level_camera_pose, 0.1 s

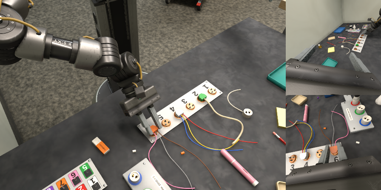R 17 587 346, 42 71 -56, -80 0 -60, 24. L 472 349 703, -23 29 -93, -84 43 34, 110. Base. Camera 625, -2 78 63, 100 3 0
R504647336542571444420500440024 L618587426477529407416543534110 B500500500

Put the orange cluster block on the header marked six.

R505650336542571444420500440000
